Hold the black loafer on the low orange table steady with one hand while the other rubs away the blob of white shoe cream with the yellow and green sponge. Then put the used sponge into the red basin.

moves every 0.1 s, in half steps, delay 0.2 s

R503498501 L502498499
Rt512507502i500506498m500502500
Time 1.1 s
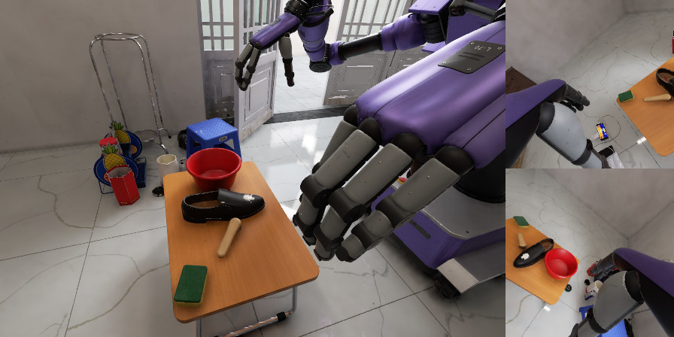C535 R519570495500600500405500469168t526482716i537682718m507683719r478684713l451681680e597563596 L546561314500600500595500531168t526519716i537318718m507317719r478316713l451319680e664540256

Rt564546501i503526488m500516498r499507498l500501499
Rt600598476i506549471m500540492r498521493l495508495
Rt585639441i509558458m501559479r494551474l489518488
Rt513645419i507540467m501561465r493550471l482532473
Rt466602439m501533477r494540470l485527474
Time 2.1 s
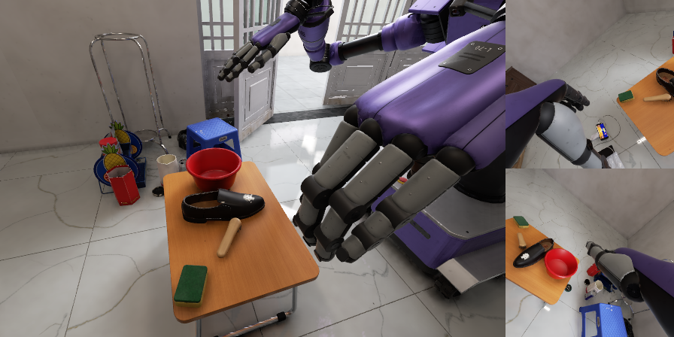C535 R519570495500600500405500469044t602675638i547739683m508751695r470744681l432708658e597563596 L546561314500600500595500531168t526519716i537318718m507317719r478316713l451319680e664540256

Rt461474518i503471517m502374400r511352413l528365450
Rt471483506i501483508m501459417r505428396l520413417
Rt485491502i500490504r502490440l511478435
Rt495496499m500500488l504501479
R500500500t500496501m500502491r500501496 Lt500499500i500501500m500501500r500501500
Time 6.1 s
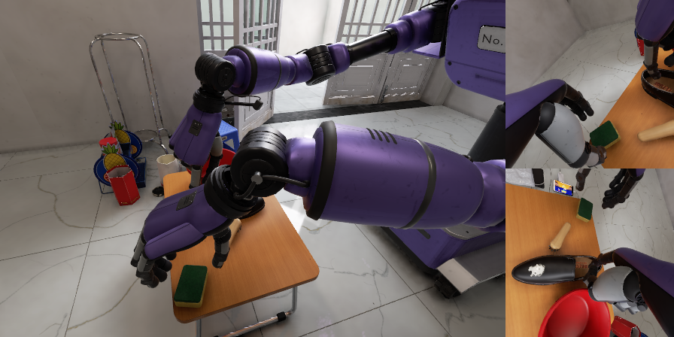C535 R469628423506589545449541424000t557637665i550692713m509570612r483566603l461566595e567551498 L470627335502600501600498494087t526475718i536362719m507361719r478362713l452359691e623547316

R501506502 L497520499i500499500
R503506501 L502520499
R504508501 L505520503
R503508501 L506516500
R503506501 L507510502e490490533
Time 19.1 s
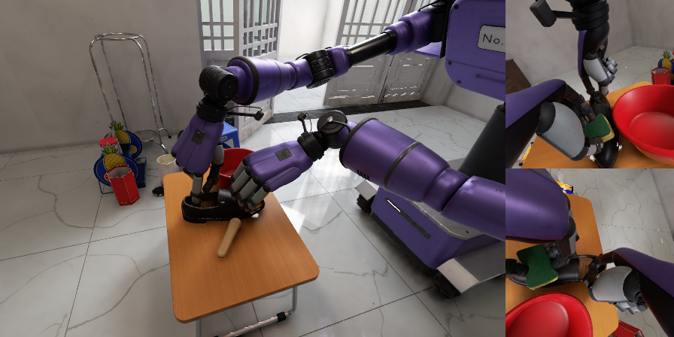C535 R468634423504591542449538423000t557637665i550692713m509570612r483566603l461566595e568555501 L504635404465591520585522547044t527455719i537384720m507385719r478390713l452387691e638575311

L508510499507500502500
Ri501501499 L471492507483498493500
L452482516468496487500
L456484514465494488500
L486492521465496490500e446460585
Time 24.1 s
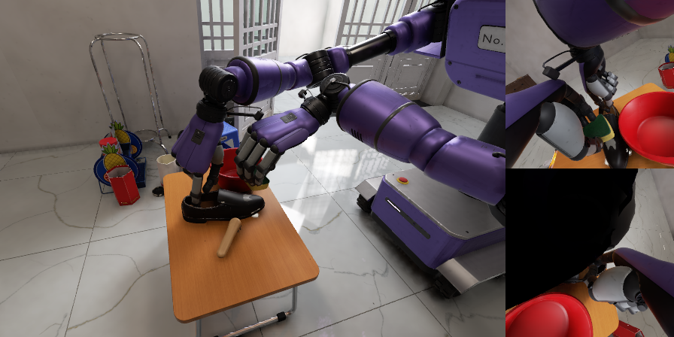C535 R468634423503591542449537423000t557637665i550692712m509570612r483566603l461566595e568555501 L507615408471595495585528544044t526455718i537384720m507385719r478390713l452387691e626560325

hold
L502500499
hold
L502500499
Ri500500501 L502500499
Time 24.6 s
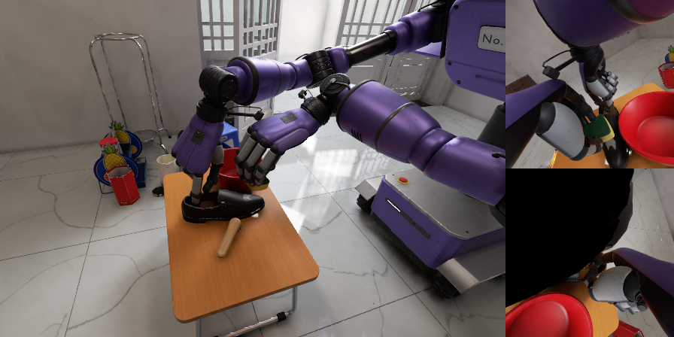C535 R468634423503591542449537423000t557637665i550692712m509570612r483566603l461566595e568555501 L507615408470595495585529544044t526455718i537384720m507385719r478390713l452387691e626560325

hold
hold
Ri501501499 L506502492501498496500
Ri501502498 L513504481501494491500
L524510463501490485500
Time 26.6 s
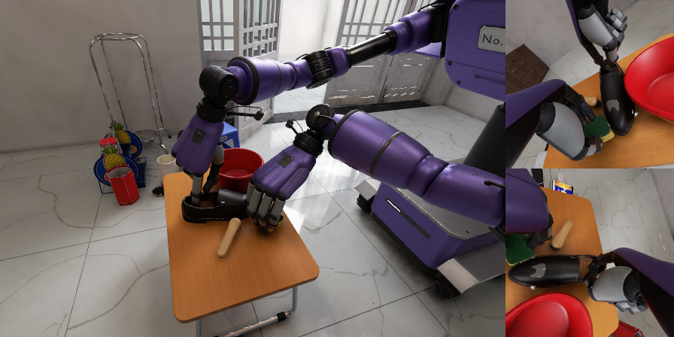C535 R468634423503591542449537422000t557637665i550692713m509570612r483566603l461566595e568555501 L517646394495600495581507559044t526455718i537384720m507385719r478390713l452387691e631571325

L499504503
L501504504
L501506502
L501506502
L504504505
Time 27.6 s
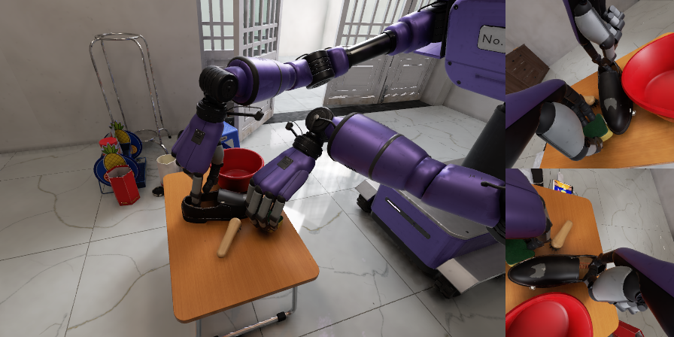C535 R468634423503591542449537423000t557637665i550692712m509570612r483566603l461566595e568555501 L517648394494600495580507559044t526455718i537384720m507385719r478390713l452387691e631572326

L503500503501500502500
L492502494
L496500493e499496503
L507488496
L512456492
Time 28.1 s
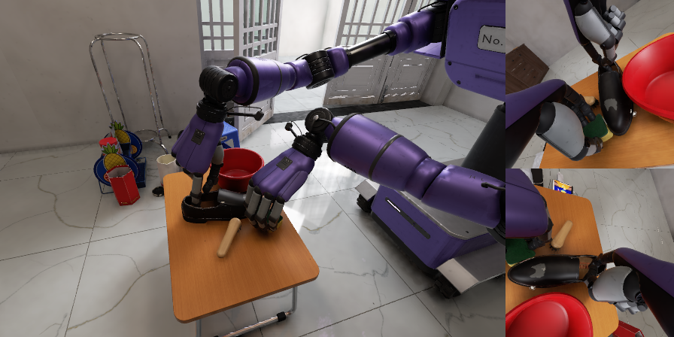C535 R468634423503591542449537423000t557637665i550692712m509570612r483566603l461566595e568555501 L517648394494600496581507559044t526455718i537384720m507385719r478390713l452387691e631572325

L511426488
L506400492e486464488
L501402497e479458499
L498438501e484472507
L501480502
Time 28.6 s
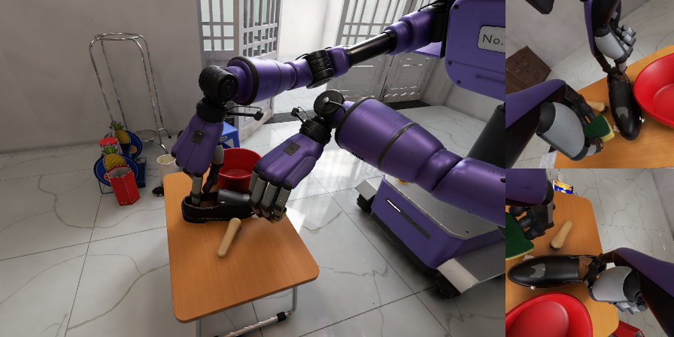C535 R468634423504591542449538423000t557637665i551692712m509570612r483566603l461566595e568555501 L519628392492600496580509559044t526455718i537384720m507385719r478390713l452387691e629565319

hold
hold
hold
hold
hold
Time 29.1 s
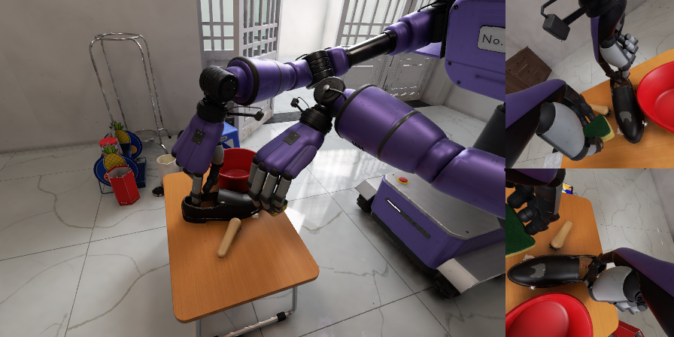C535 R468634423503591542449537423000t557637665i551692712m509570612r483566603l461566595e568555501 L519626392494600496580508559044t526455718i537384720m507385719r478390713l452387691e628563320

hold
Ri500501500
Ri500501500
hold
hold
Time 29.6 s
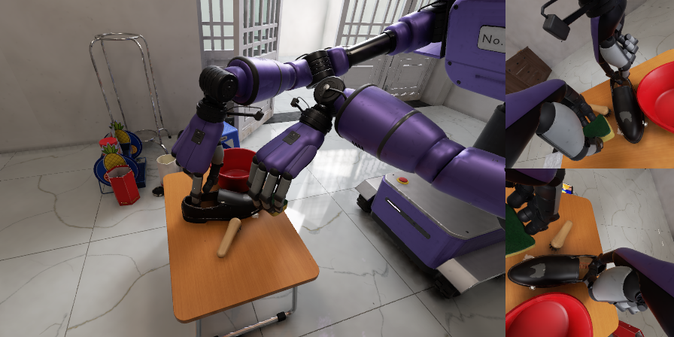C535 R468634423503591542449537423000t557637665i550692713m509570612r483566603l461566595e568555501 L519626392494600496580508559044t526455718i537384720m507385719r478390713l452387691e628563320

Ri501500500
R504506505
R504500505
R503480503i500499500 L499494504500502500500
R504448501 L497486511498504501500
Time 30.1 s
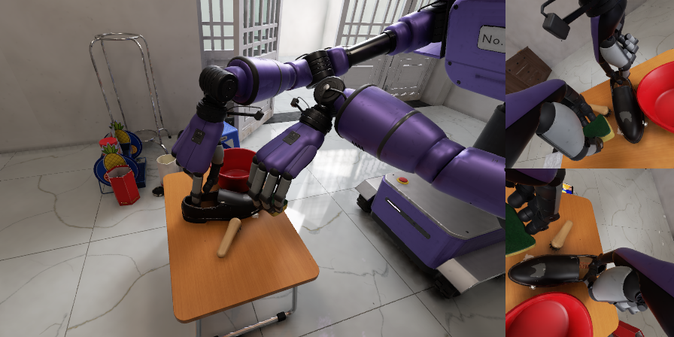C535 R468634423504591542449538423000t557637665i551694712m509570612r483566603l461566595e568555501 L519626392494600496580507559044t526455718i537384720m507385719r478390713l452387691e628563320

R501412497 L489470525496508501500
R502394499 L482452542492514502500
R501400516499500498500 L474444557489520504500
R497418543495498497500 L469446571489524504500e468444544
R491442575489496497500 L463456579489526506500e462414544
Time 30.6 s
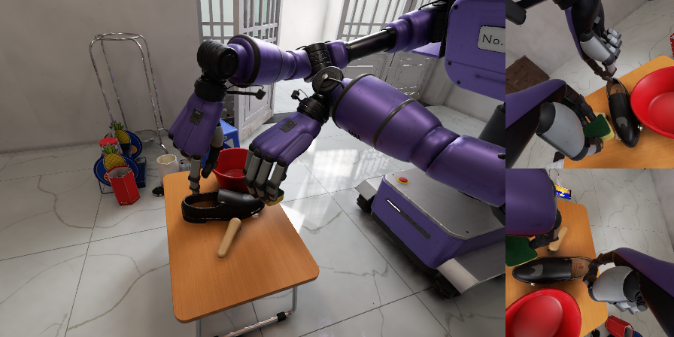C535 R469613424503590543449538423000t557637665i551692712m509570612r483566603l461566595e565548503 L515617400492599491586511550044t526455718i537384720m507385719r478390713l452387691e624557326

R488466599484496495500 L460468583488526508500e467420553
R486482612481496494500 L457482588490528508500e479458564
R485496614481496494500 L456496592492528507500e489490569
R485498614483498493500e512516580 L456502592491528511500e494502571
R485494616484498495500e513508573 L458500591492528513500e498504570
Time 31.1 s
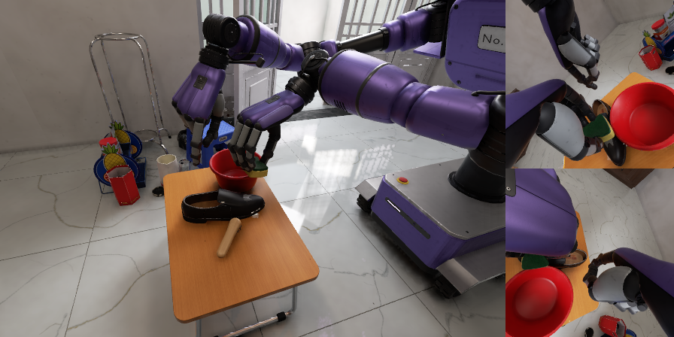C535 R466604448498596529453525415000t557637665i550692712m509570612r483566603l461566595e566554533 L503611422488597481595517525044t526455718i537384720m507385719r478390713l452387691e616539344

R485490616482496495500 L459498587494528513500e505516568
R485496616482496495500 L461498580494526513500e508524563
R485500616482496495500 L471502564496520514500e507522546
R487500616482496495500 L484502541500514513500
R487494614482496497500 L492498520
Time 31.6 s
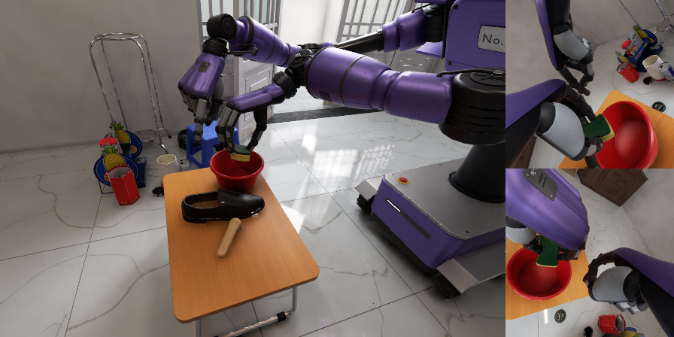C535 R462603478497599511458509410000t557637665i550692712m509570612r483566603l462566595e574559559 L492611444480595474598521501044t526455718i537384720m507385719r478390713l452387691e616537366

R486494612482496497500 L496498506504504507500
R489498596487498498500
R494502565492500496500
R497500535497500499500
R500498513502500499500 L502496499501500502500
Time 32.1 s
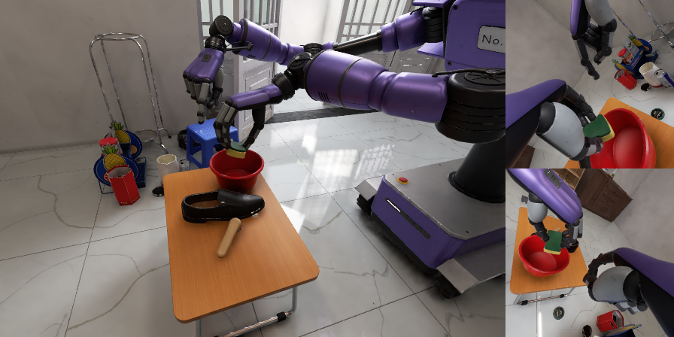C535 R459603503498600494462494408000t557637665i550692712m509570612r483566603l461566595e580560572 L490611447475594476597525498044t526455718i537384720m507385719r478390713l452387691e616538365

hold
L502500499
hold
hold
hold
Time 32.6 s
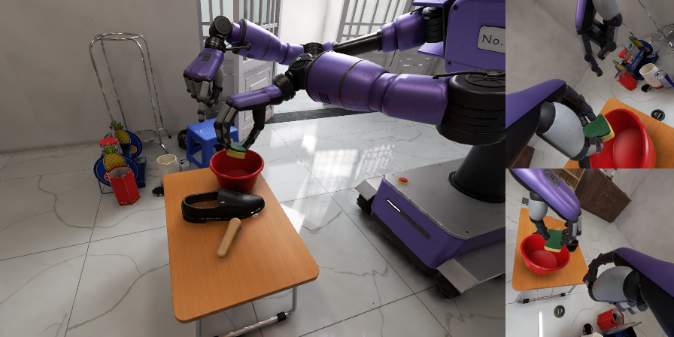C535 R459603504498600495462495408000t557637665i550692712m509570612r483566603l461566595e579559572 L490611447475594476597526498044t526455718i537384720m507385719r478390713l452387691e616538365

R503494501
hold
hold
hold
hold
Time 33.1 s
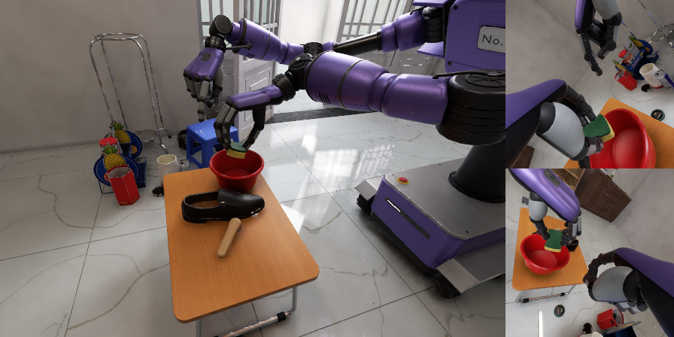C535 R459602504498600495462495408000t557637665i550692712m509570612r483566603l462566595e579559572 L490611447475594476597526498044t526455718i537384720m507385719r478390713l452387691e616538365

L502514499
L502532499
L502558499
L503576501e514546525
L504584501e517548526
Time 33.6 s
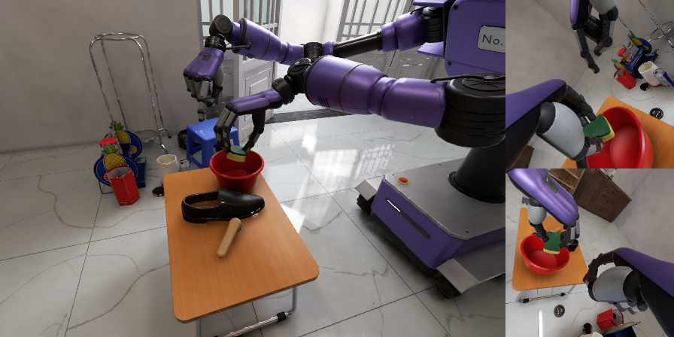C535 R459602504498600495462495408000t557637665i550692712m509570612r483566603l461566595e579559572 L490618447475594476597525498044t526455718i537384720m507385719r478390713l452387691e617542367

L503574501e517546526
L504560501
L504546501
L503528501
L503514501
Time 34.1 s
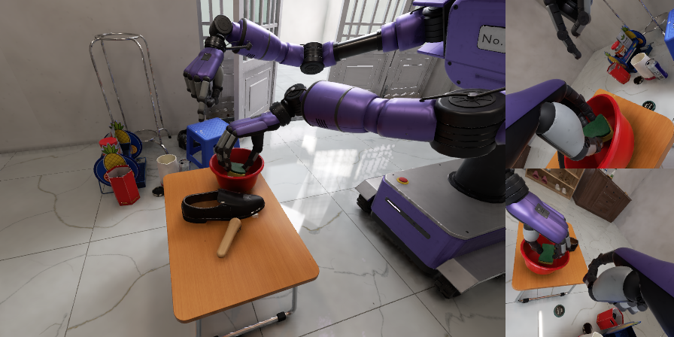C535 R459602504498600495462495408000t557637665i550692712m509570612r483566603l462566595e579559572 L490638447475594476597525498044t526455718i537384720m507385719r478390713l452387691e620551371

hold
L502500499
L502498499
hold
hold
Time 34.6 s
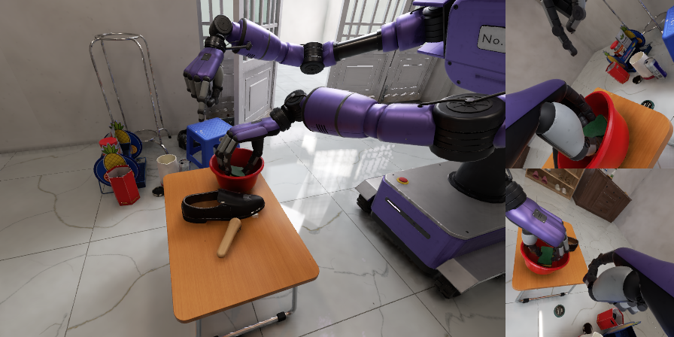C535 R459602504498600495462495408000t557637665i550692712m509570612r483566603l461566595e579559572 L490640447475594476597525498044t526455718i537384720m507385719r478390713l452387691e621553372

hold
L502496499
hold
hold
hold
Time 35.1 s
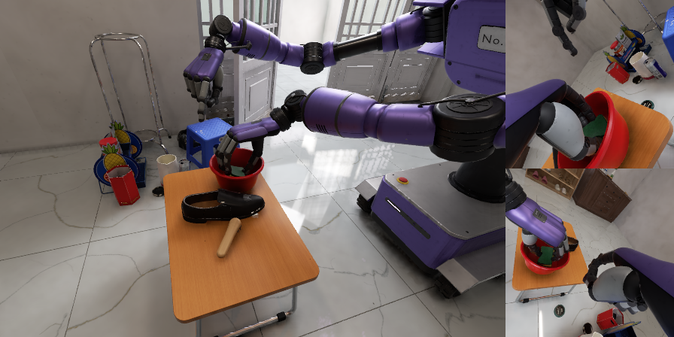C535 R459602504498600495462495408000t557637665i550692712m509570612r483566603l461566595e579559572 L490640447475594476597526498044t526455718i537384720m507385719r478390713l452387691e621553371

Lt500496499i500501500m500501500r500499500l500499500
Lt500501499i500496500m500495500r500492500l499492500
Lt500507499i500491499m500490499r500485500l500484500
Lt500507499i500491499m501489499r500485500l500483500
Lt500506500i500493500m501492500r500489500
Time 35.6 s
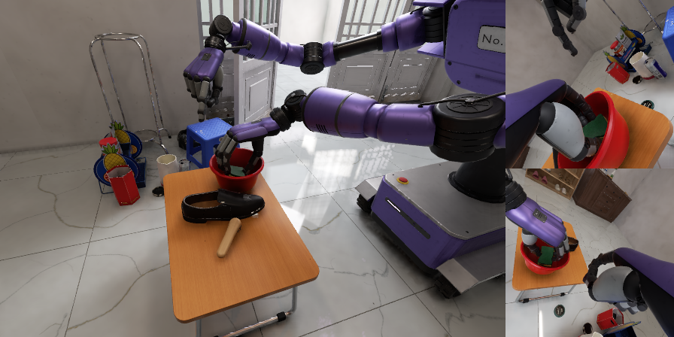C535 R459602504498600495462495408000t557637665i550692712m509570612r483566603l462566595e579559572 L490640447475594476597525498053t526459718i537379720m506379719r478382713l452379691e621553371

Lt500503500i500496500r500495500l500496500
Lt500501500i500499500m500499500r500499500
Lm500501500
L502492499
L503486501
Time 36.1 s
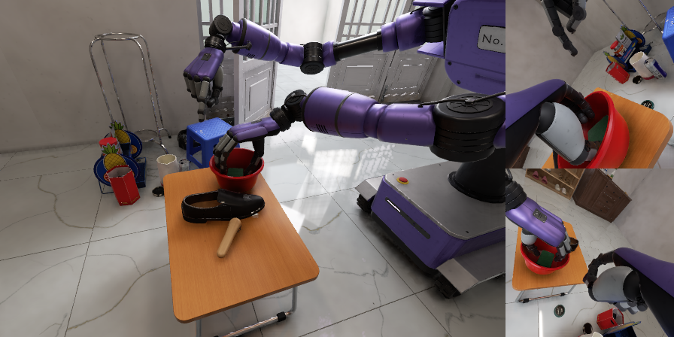C535 R459602504498600495462495408000t557637665i550692712m509570612r483566603l462566595e579559572 L490640447475594476597525498066t526464718i537372719m507372719r478372713l452368691e621553371

L502470499
L502448499e494480500
L501422497e490466495
L502402499e487460494
L508394498e488456489
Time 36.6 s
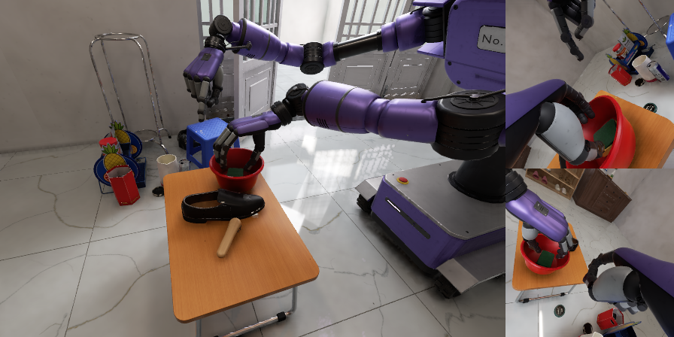C535 R459602504498600495462495408000t557637665i550692712m509570612r483566603l462566595e579559572 L490629447473593477596527498065t526464718i537372719m507373719r478372713l452368691e619547367

L514394491e488458483
L526402477t500508500i500492500m500491500r500491500l500491500e490464463
L545418462t500516500i500484500m500484500r500484500l500485500e493474441
L560438447l500486500e496484423
L574456436e502494415
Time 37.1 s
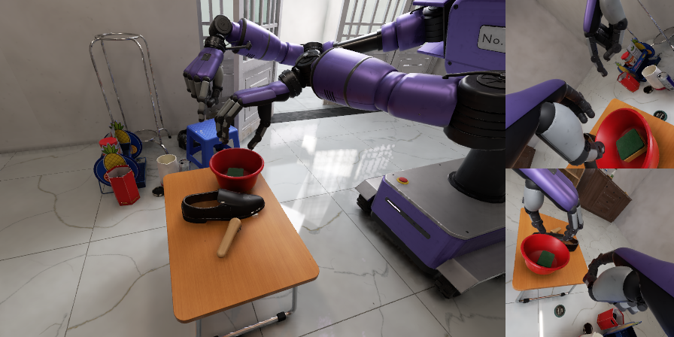C535 R459602504498600495462495408000t557637665i550692712m509570612r483566603l461566595e579559572 L496602442472593477596528497081t526471718i537364720m507364719r478363713l452359691e615536353

L579468432r500498500e507498418
L581472432e511496423
L577474433e512494433
L572478437e512494441
L557484450
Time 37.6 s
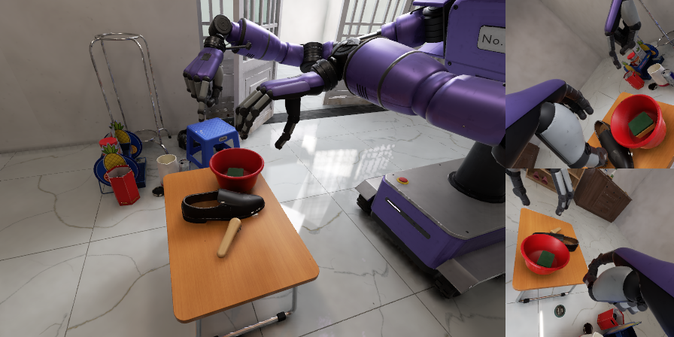C535 R459602504498600495462495408000t557637665i550692712m509570612r483566603l461566595e579559572 L517592424469593479595531497097t526480718i537357719m507357719r478356713l452352691e618534325

L536488469
L518494484
hold
L502498499
hold
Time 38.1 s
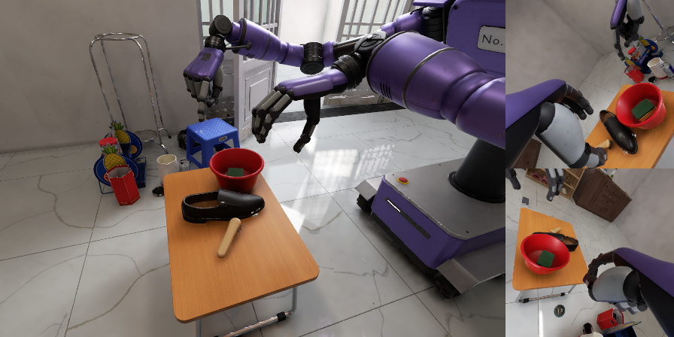C535 R459602504498600495462495408000t557637665i550692712m509570612r483566603l462566595e579559572 L526590416473594477596527497097t526480718i537357719m507357719r478356713l452352691e620533316

hold
hold
hold
hold
hold
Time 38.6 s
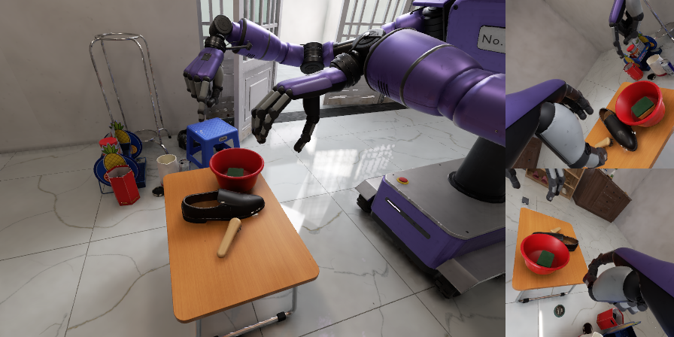C535 R459602504498600495462495408000t557637665i550692712m509570612r483566603l462566595e579559572 L526590416475594476597525498097t526480718i537357719m507357719r478356713l452352691e619532318

hold
hold
hold
hold
hold
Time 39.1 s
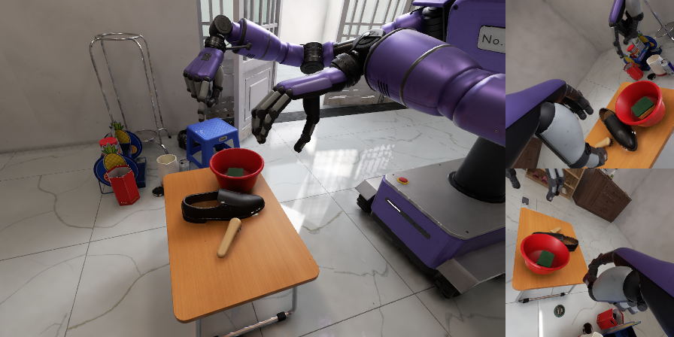C535 R459602504498600495462495408000t557637665i550692712m509570612r483566603l462566595e579559572 L526590416475594476597525498097t526480718i537357719m507357719r478356713l452352691e619532318

hold
hold
hold
hold
hold
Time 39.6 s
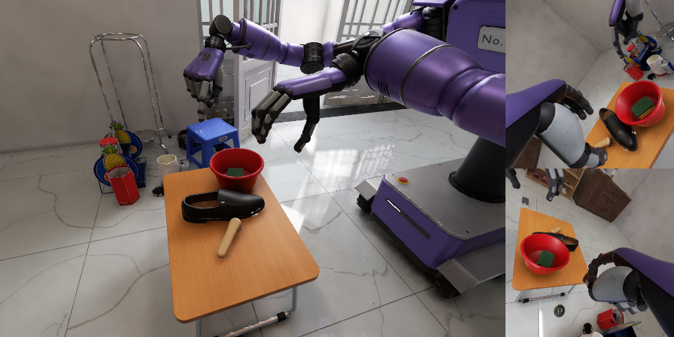C535 R459602504498600495462495408000t557637665i550692712m509570612r483566603l461566595e579559572 L526590416475594476597525498097t526480718i537357719m507357719r478356713l452352691e619532318

done
